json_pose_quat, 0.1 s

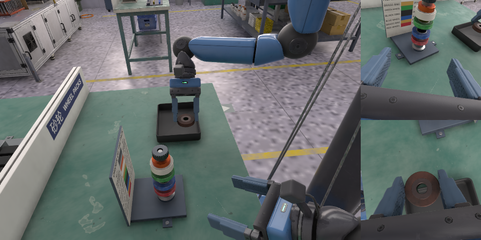R 359 -316 100, 33 56 -76, 86 -50 1, 55. L 444 -8 130, 40 -85 -35, -90 -43 0, 93. Camera 634 171 531, -36 -70 -62, -87 49 -4
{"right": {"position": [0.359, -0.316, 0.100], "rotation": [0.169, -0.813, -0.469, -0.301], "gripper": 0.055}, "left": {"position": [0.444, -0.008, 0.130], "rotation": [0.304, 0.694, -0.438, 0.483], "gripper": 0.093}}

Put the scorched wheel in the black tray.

{"right": {"position": [0.351, -0.364, 0.098], "rotation": [0.169, -0.813, -0.469, -0.300], "gripper": 0.045}, "left": {"rotation": [0.304, 0.694, -0.438, 0.484]}}
